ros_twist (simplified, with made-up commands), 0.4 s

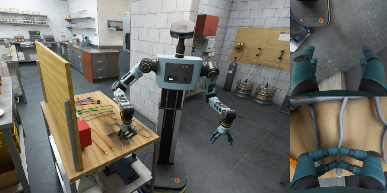R 359 -323 858, -1 -1 -100, -53 85 0, 0, tips 19 -6 109, 19 7 109, -19 8 109, -19 -9 109. L 272 339 834, 0 0 -100, 0 100 0, 112, tips 19 66 131, 19 -66 131, -19 -66 131, -19 66 131. Base. Camera 1217 -185 1540, -92 -4 -39, -6 100 5

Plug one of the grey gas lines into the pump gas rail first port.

right_twist: {linear: {x: -0.042, y: -0.146, z: 0.157}, angular: {x: 0.00, y: -0.02, z: -0.92}}
right_gripper: {position: 0.000}
right_thumb: {thumb_x: 0.000, thumb_y: 0.000, thumb_z: 0.000}
right_index: {index_x: 0.000, index_y: 0.000, index_z: 0.000}
right_middle: {middle_x: 0.000, middle_y: 0.000, middle_z: 0.000}
right_ring: {ring_x: 0.000, ring_y: 0.000, ring_z: 0.000}
left_twist: {linear: {x: 0.000, y: 0.000, z: 0.000}, angular: {x: 0.00, y: 0.00, z: 0.00}}
left_gripper: {position: 0.112}
left_thumb: {thumb_x: 0.000, thumb_y: 0.000, thumb_z: 0.000}
left_index: {index_x: 0.000, index_y: 0.000, index_z: 0.000}
left_middle: {middle_x: 0.000, middle_y: 0.000, middle_z: 0.000}
left_ring: {ring_x: 0.000, ring_y: 0.000, ring_z: 0.000}
cmd_vel: {linear: {x: 0.000, y: 0.000}, angular: {z: 0.000}}
